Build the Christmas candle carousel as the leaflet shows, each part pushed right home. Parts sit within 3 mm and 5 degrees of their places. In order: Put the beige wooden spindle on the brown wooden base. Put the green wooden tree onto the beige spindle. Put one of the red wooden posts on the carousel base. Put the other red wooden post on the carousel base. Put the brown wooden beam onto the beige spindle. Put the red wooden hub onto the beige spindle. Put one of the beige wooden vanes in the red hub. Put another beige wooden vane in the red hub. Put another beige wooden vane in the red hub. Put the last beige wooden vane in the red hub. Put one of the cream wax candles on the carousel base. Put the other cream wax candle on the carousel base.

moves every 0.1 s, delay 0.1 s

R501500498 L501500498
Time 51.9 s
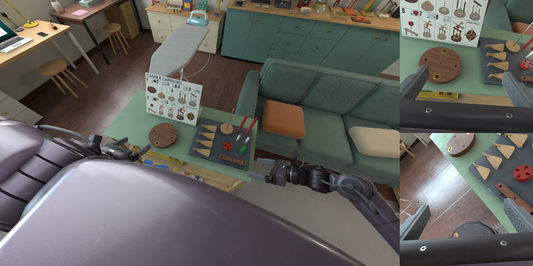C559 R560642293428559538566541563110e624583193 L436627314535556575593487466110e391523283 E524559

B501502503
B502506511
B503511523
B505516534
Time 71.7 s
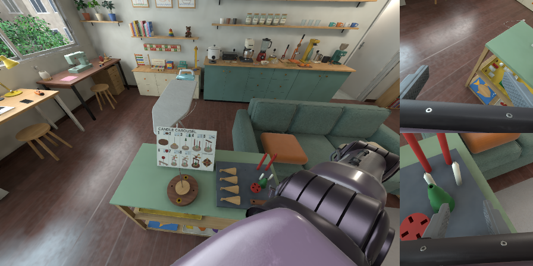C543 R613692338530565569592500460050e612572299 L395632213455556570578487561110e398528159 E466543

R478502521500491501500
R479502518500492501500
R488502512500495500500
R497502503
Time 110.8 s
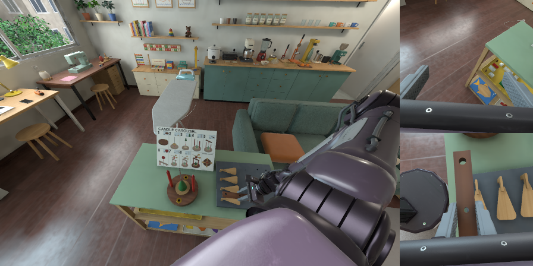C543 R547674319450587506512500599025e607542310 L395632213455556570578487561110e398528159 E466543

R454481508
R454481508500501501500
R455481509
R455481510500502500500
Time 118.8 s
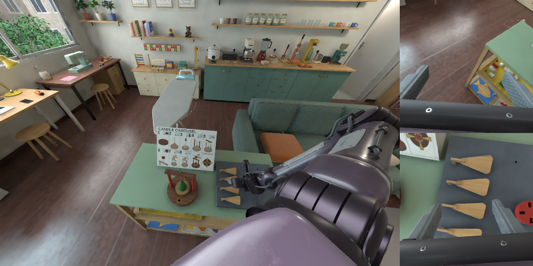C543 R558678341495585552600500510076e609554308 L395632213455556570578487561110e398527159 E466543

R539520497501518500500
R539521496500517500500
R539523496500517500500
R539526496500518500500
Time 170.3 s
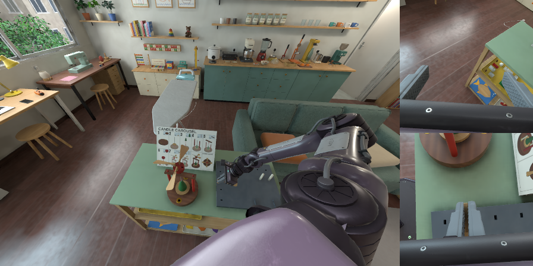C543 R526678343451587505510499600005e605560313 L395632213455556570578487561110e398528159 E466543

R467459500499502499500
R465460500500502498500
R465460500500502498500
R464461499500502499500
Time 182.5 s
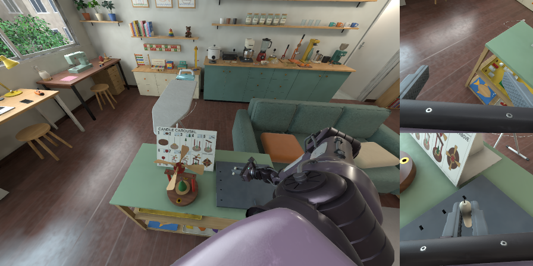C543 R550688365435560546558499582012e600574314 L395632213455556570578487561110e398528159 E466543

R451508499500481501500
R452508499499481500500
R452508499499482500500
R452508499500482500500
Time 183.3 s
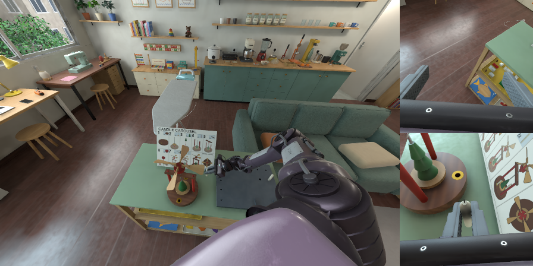C543 R506694364420560504505500600012e579585324 L395632213455556570578487561110e398528158 E466543

R457506498500491499500
R461505498500495500500
R463505498
R465504498
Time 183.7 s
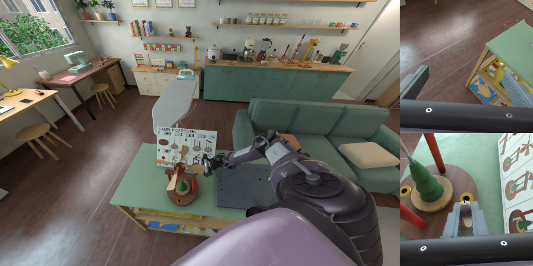C543 R487696363420560496496500600012e567589326 L396632212455556570578487561110e399528158 E466543

R468504497500500500500
R477503498
hold
hold
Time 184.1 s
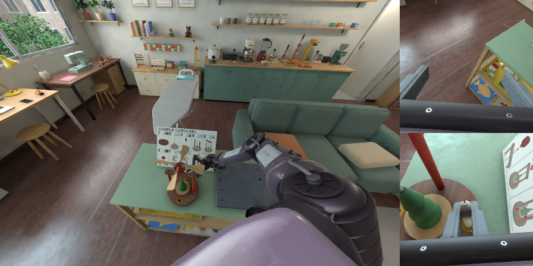C543 R477697363420560496495500600012e561591326 L396632213455556570578487561110e399528158 E466543

R503500499
hold
hold
hold
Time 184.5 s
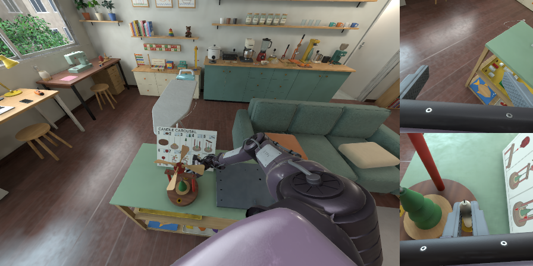C543 R477697363420560496496500600012e561591326 L396632213455556570578487561110e399528158 E466543

R501501499
R501502499
R501504499
R502507499
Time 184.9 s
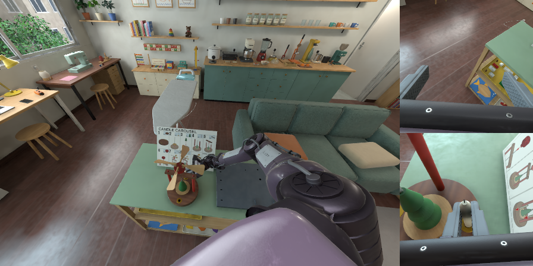C543 R477698363420560496496500600012e560592326 L396632213455556570578487561110e399528158 E466543

R502510499
R502514500
R502514500
R502510499
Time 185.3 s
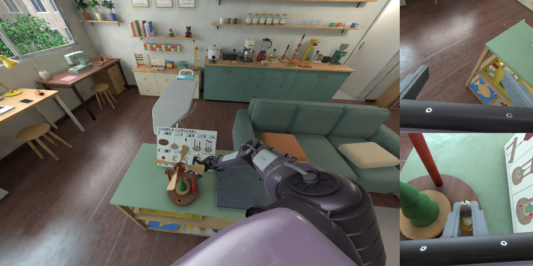C543 R477703362420560496495501600012e557598323 L396632213455556570578487561110e399528158 E466543

R502505499
R502505499501500499500
hold
hold
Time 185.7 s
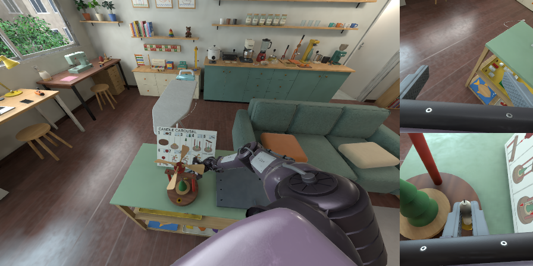C543 R476703363420560496495500600012e556598323 L396632213455556570578487561110e398528159 E466543

R503505499500500500519
hold
R502505499
hold
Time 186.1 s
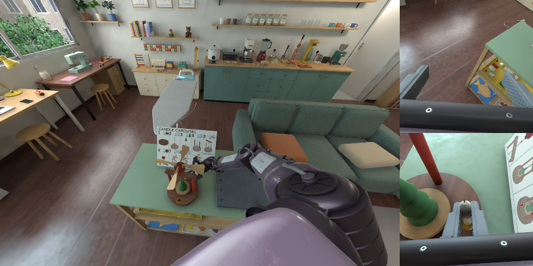C543 R477704363420560496495500600026e556599322 L396632213455556570578487561110e399528159 E466543

hold
hold
R509496499
R520494500
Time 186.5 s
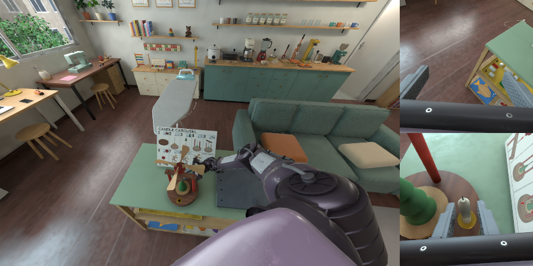C543 R478704362420560496495500600031e557598322 L396632213455556570578487561110e399528158 E466543

R532492501500501500500
R542491500500504500500
R546491500500508500500e525483505
R544494499500513500500
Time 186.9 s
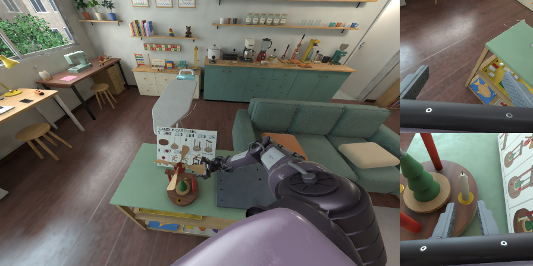C543 R494700363420561502502500600031e570591324 L396632213455556570578487561110e399528158 E466543

R542496498500517500500
R541498497499518501500
R541498498500518501500
R541499497500518500500
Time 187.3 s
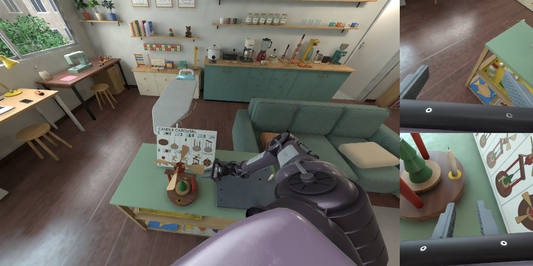C543 R512698362424560523528500596031e583586321 L395632213455556570578487561110e398528159 E466543

R541499498500518500500
R541499498500518500500
R541499498500518501500
R542500498500518501500
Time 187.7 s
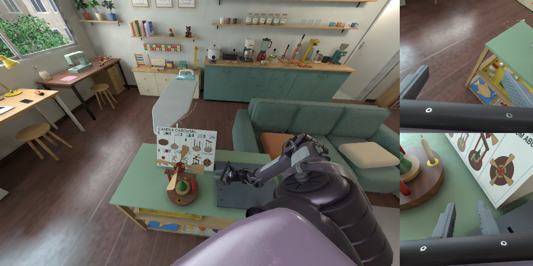C543 R529697361433561543554500584031e593583316 L395632213455556570578487561110e398528159 E466543

R542500498500518500500
R542499497500518500500
R543500497501518500500
R543501497501518500500
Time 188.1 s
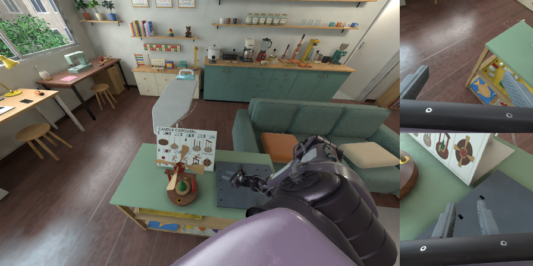C543 R548696360447560559575500567031e598581312 L395632213455556570578487561110e398528159 E466543

R542501497500518500500
R543501497500518500500
R543501496500518501500
R543501496500518500500
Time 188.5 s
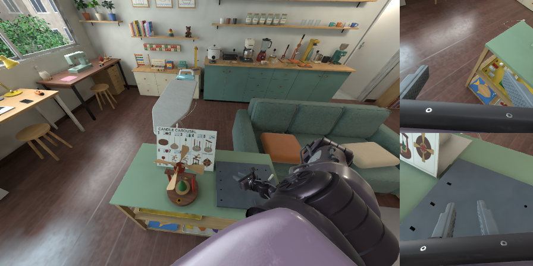C543 R566696359465560571590500544031e602581309 L395632213455556570578487561110e398528159 E466543

R543501497501518500500
R544502496501518500500e501498500
R544502495500518500500
R544502496500518500500
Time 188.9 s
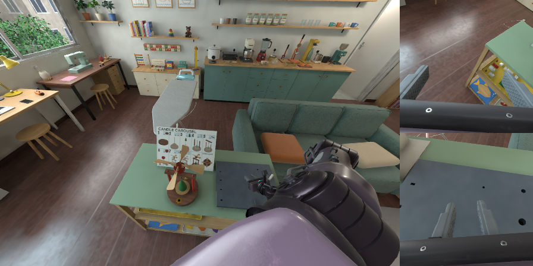C543 R584695357486560579598500518031e603580308 L395632213455556570578487561110e398528159 E466543

R544503495500518500500
R544502494500518500500
R544502494500518500500
R544502495500519499500
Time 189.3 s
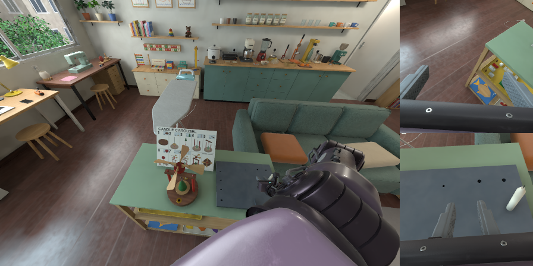C543 R603695355507560580600500491031e605579306 L395632213455556570578487561110e398528159 E466543

R541502495500517499500
R535502495500515500500
R525502495500511500500
R512502498
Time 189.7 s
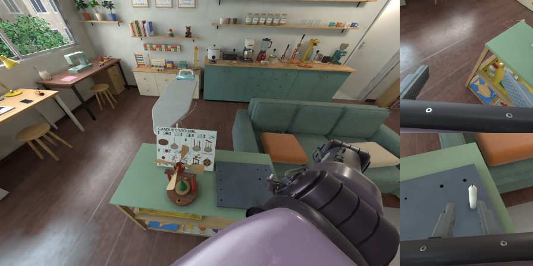C543 R618695353525560576595500469031e606577305 L395632213455556570578487561110e398528159 E466543

R504502500
hold
hold
R504508506
R506513513
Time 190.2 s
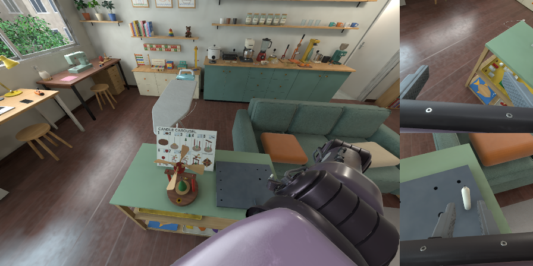C543 R619696354526560576595500468031e606578305 L395632213455556570578487561110e398528159 E466543

R506515516
R507515517
R507515516
R506513513
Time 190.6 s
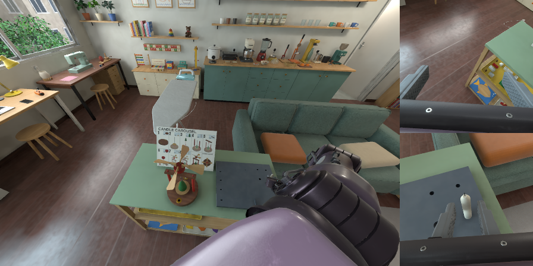C543 R621702361525560576595500468031e603584305 L395632213455556570578487561110e398528159 E466543

R504509507
hold
R502502500
hold
R502502501500500500468
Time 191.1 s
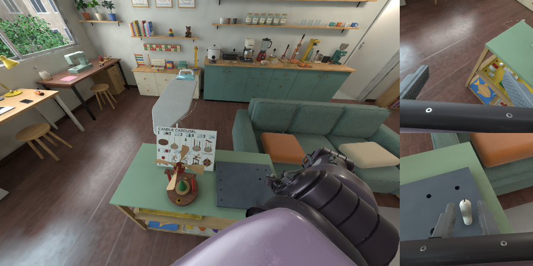C543 R622703363526560576595500468031e602586305 L395632213455556570578487561110e398528159 E466543

hold
hold
hold
hold
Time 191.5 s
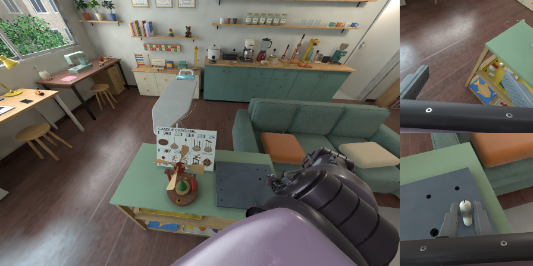C543 R622703363526560576595499468013e602586305 L395632213455556570578487561110e398528159 E466543

hold
R502501500
R502494500
R501484500
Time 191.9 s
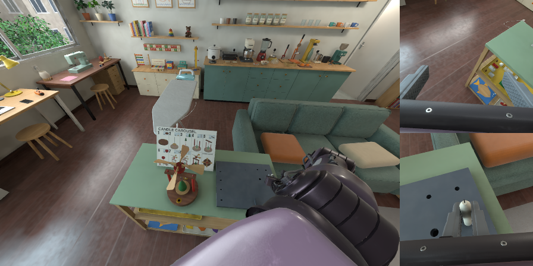C543 R622702363526560576595500468013e603584305 L395632213455556570578487561110e398528159 E466543

R498475498
R491470497500498501500
R475475492500494501500
R460484488500491500500
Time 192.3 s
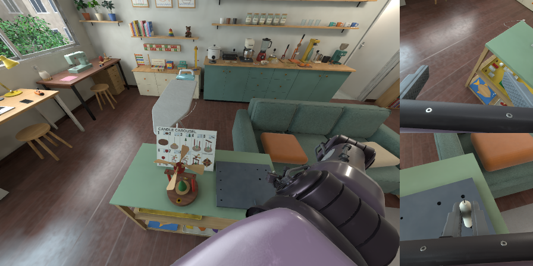C543 R616690361522561576596500472013e607572306 L395632213455556570578487561110e398528159 E466543

R452490486501490500500
R450494485501490500500
R449497484500489500500
R449500484500489501500
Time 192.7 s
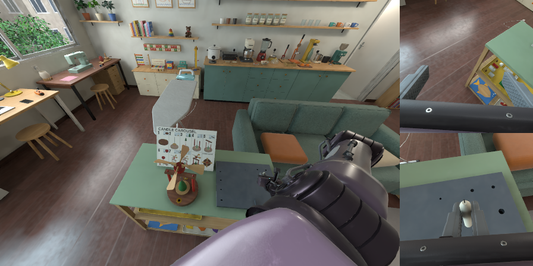C543 R594686355511560579599499487013e608571306 L395632213455556570578487561110e398528159 E466543

R450502484500489501500e492512505
R449503483500489500500
R449504484501490500500
R449505484500490501500
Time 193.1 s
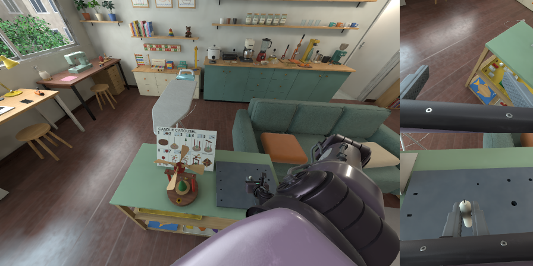C543 R571686348498560580600499503013e604577308 L395632213455556570578487561110e398528159 E466543

R450506484500489501500
R450506484500489500500
R449507483500490500500e480525505
R449507483500490501500
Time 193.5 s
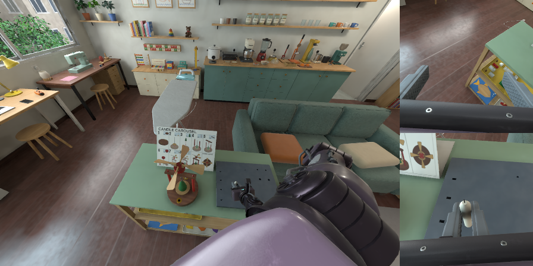C543 R548688341485561578598499519013e599586308 L395632213455556570578487561110e398528159 E466543

R449507484500490501500
R450507484500489501500
R450507483500489500500
R450507482500490500500
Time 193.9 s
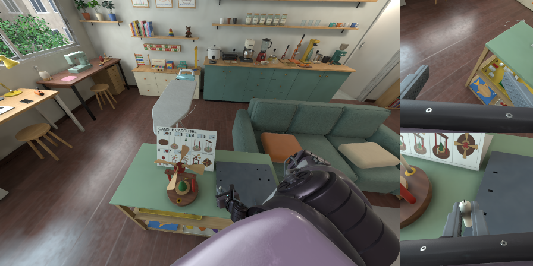C543 R525691333473560575594500534013e591596308 L395632213455556570578487561110e398528159 E466543

R450507483500490501500e470523503
R450507483500489501500e469520503
R449506483500489500500e469519501
R450506483500490500500e468518500
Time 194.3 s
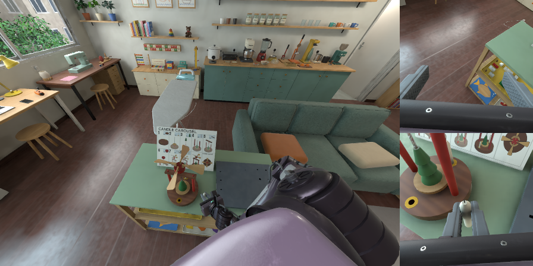C543 R502693326461560570587500549013e581604309 L396632213455556570578487561110e399528159 E466543

R451506486500491500500
R454506491500492500500
R458506500499494500500
R464505508499496500500
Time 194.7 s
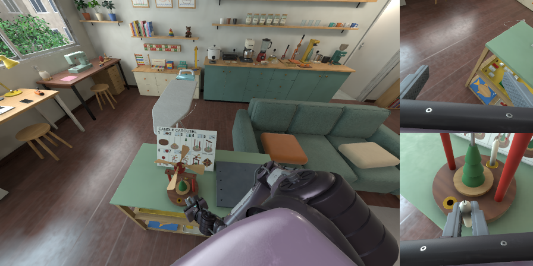C543 R481696323453560565581499559013e570609308 L396632213455556570578487561110e399528159 E466543

R471504513
R478503514
R489502508
hold
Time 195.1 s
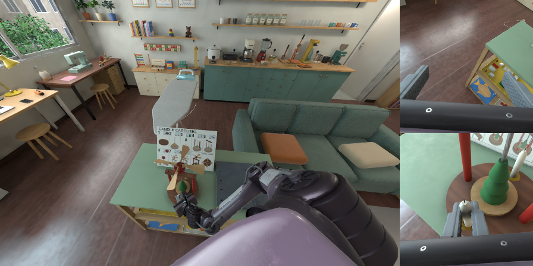C543 R471697328453561564580500560013e565610309 L396632213455556570578487561110e399528159 E466543

R501500499500500501500
hold
hold
R501501500
R501502500
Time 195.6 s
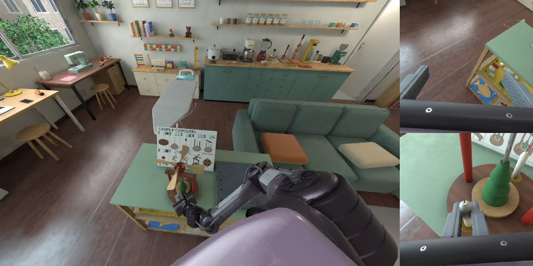C543 R471697328452560564580500560013e564611309 L396632213455556570578487561110e399528159 E466543

R501505500
R501508499
R502512499
R502515500
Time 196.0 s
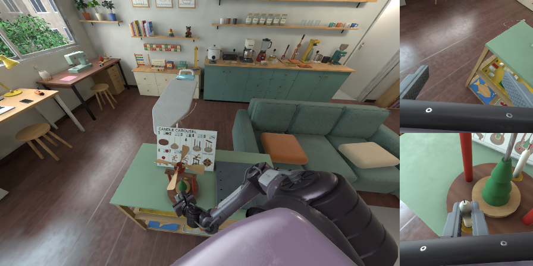C543 R470700328452560564580500560013e563612308 L396632213455556570578487561110e399528159 E466543

R501512500
R502508499
hold
hold
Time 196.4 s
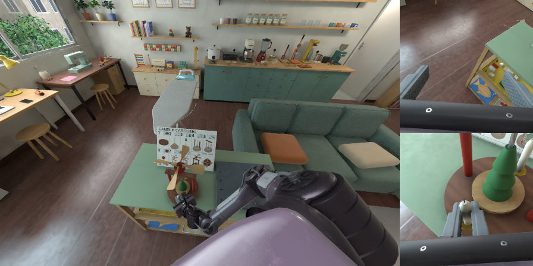C543 R470703328452560564580500560013e562613307 L396632213455556570578487561110e399528159 E466543

hold
R502505500499500499525
hold
hold
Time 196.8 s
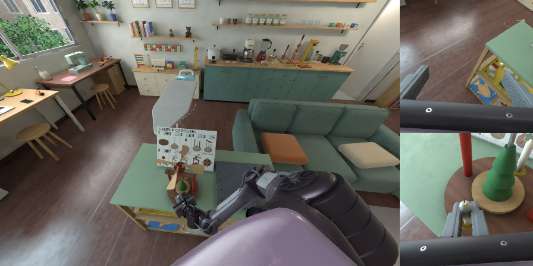C543 R470703328452560564581500559013e562613307 L396632213455556570578487561110e398528159 E466543

hold
hold
R501499499
R503498497
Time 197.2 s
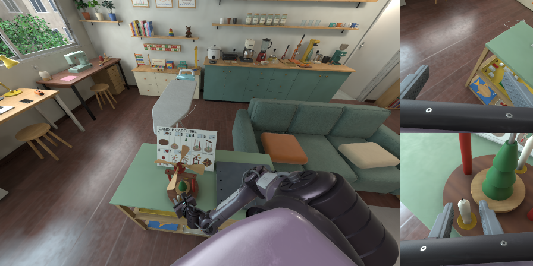C543 R471704328453561564580500559038e562613306 L396632213455556570578487561110e399528159 E466543

R509496489
R516494480
R522491473
R525489468
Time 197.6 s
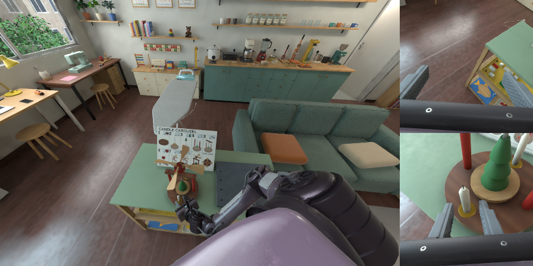C543 R476701320453561564580500560038e566613306 L396632213455556570578487561110e399528159 E466543

R526488465e502503496
R526488466501500500500
R523490470
R518493476
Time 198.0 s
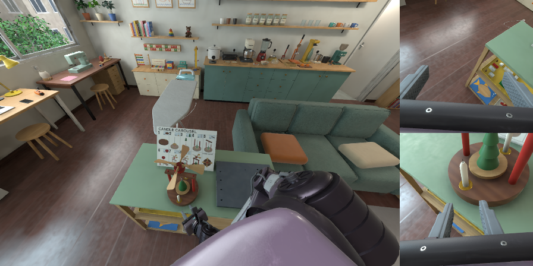C543 R487695306453561564580500560038e569613303 L396632213455556570578487561110e399528159 E466543

R511497487
hold
hold
R501501500
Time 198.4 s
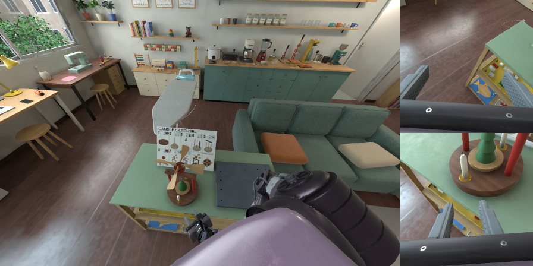C543 R489694303453560564580500560038e570614302 L396632213455556570578487561110e399528159 E466543

hold
hold
R502500498
R501499498
hold
